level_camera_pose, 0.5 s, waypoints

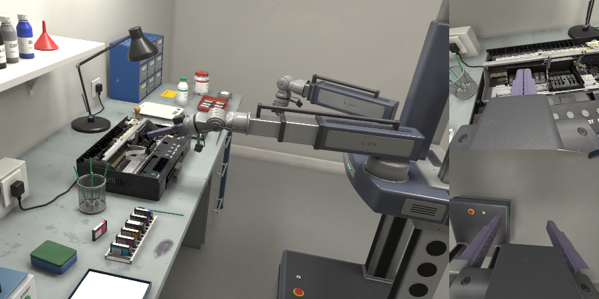R 326 701 1743, 0 100 0, 17 0 99, 80. L -188 559 1246, -90 40 19, 21 0 98, 0. Camera 1536, 5 43 90, 99 -11 0
R582675686500600500517500599080 L453640562410540519521500598000

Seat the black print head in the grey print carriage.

L451646586417551522526500597000
